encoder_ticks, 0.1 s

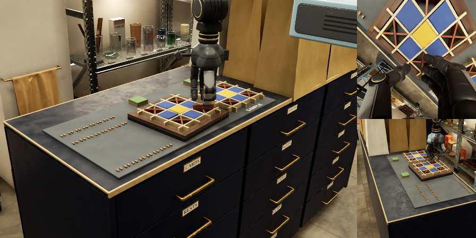R joints -1 53 1 127 28 0 19, 521 21 92, -1 1 -100, 71 -70 -2, 29, tips 0 -27 176, 30 25 178, 0 25 178, -30 25 178. Torso joints 826. Base. Camera -177 997 574, 58 -70 -42, -76 -64 2
2032,2653,2058,3496,2361,2050,2262,29,0,-27,176,30,25,178,0,25,178,-30,25,178,826,0,0,2048

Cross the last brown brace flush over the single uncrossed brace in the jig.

2047,2657,2068,3488,2354,2079,2254,35,0,-31,176,30,28,178,0,28,178,-30,28,178,826,0,0,2048
